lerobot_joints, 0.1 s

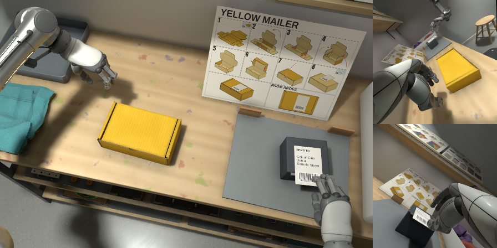R joints 39 78 -108 125 -67 -78 136, 461 -295 133, 72 9 -68, 68 8 73, 32, tips 15 27 134, 25 75 135, 7 75 136, -11 43 71. L joints 41 57 -29 82 105 -83 -68, 637 353 143, 0 -9 -100, -1 100 -9, 39, tips 14 -23 134, 25 -78 136, 6 -78 135, -11 -43 71. Torso joints 799. Base. Camera 166 0 969, 43 8 -90, 22 -98 2
{"right_j1.pos": 39.0, "right_j2.pos": 78.4, "right_j3.pos": -108.3, "right_j4.pos": 124.9, "right_j5.pos": -66.9, "right_j6.pos": -77.7, "right_j7.pos": 135.9, "right_grip.pos": 31, "right_thumb_x.pos": 14.7, "right_thumb_y.pos": 26.6, "right_thumb_z.pos": 133.9, "right_index_x.pos": 25.3, "right_index_y.pos": 74.6, "right_index_z.pos": 135.3, "right_middle_x.pos": 7.0, "right_middle_y.pos": 74.6, "right_middle_z.pos": 135.5, "right_ring_x.pos": -10.8, "right_ring_y.pos": 43.4, "right_ring_z.pos": 71.2, "left_j1.pos": 41.3, "left_j2.pos": 56.6, "left_j3.pos": -29.2, "left_j4.pos": 81.7, "left_j5.pos": 105.4, "left_j6.pos": -83.1, "left_j7.pos": -68.2, "left_grip.pos": 38, "left_thumb_x.pos": 14.1, "left_thumb_y.pos": -23.0, "left_thumb_z.pos": 133.9, "left_index_x.pos": 25.3, "left_index_y.pos": -78.5, "left_index_z.pos": 135.6, "left_middle_x.pos": 6.3, "left_middle_y.pos": -78.0, "left_middle_z.pos": 135.1, "left_ring_x.pos": -10.9, "left_ring_y.pos": -43.2, "left_ring_z.pos": 71.4, "t1.pos": 798.7, "forward.pos": 0.0, "left.pos": 0.0, "turn_left.pos": 0.0}

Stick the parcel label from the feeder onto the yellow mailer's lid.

{"right_j1.pos": 38.3, "right_j2.pos": 76.8, "right_j3.pos": -108.0, "right_j4.pos": 122.5, "right_j5.pos": -67.0, "right_j6.pos": -77.6, "right_j7.pos": 136.7, "right_grip.pos": 30, "right_thumb_x.pos": 14.9, "right_thumb_y.pos": 26.8, "right_thumb_z.pos": 134.1, "right_index_x.pos": 25.7, "right_index_y.pos": 74.8, "right_index_z.pos": 135.7, "right_middle_x.pos": 7.0, "right_middle_y.pos": 74.7, "right_middle_z.pos": 135.6, "right_ring_x.pos": -10.8, "right_ring_y.pos": 43.3, "right_ring_z.pos": 70.6, "left_j1.pos": 41.4, "left_j2.pos": 56.6, "left_j3.pos": -29.2, "left_j4.pos": 81.7, "left_j5.pos": 105.4, "left_j6.pos": -83.1, "left_j7.pos": -68.2, "left_grip.pos": 38, "left_thumb_x.pos": 14.3, "left_thumb_y.pos": -23.7, "left_thumb_z.pos": 134.1, "left_index_x.pos": 25.5, "left_index_y.pos": -78.2, "left_index_z.pos": 135.7, "left_middle_x.pos": 6.4, "left_middle_y.pos": -78.2, "left_middle_z.pos": 135.1, "left_ring_x.pos": -10.9, "left_ring_y.pos": -43.2, "left_ring_z.pos": 71.1, "t1.pos": 798.6, "forward.pos": 0.0, "left.pos": 0.0, "turn_left.pos": 0.0}
